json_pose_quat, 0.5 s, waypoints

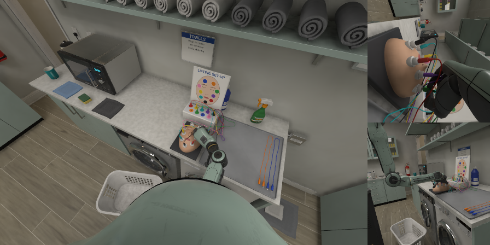R 650 -56 103, 79 -16 -60, 42 84 33, 0, tips 20 46 129, 24 68 132, 8 54 76, -13 52 68. Base. Camera 103 8 912, 60 7 -79, 11 -99 0
{"arm": {"position": [0.650, -0.056, 0.103], "rotation": [0.445, 0.275, 0.851, 0.051], "gripper": 0.000, "thumb": [0.020, 0.046, 0.129], "index": [0.024, 0.068, 0.132], "middle": [0.008, 0.054, 0.076], "ring": [-0.013, 0.052, 0.068]}, "base": [0.000, 0.000, 0.000]}

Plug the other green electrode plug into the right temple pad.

{"arm": {"position": [0.649, -0.050, 0.086], "rotation": [0.442, 0.275, 0.853, 0.051], "thumb": [0.026, 0.069, 0.114], "index": [0.029, 0.043, 0.115]}}
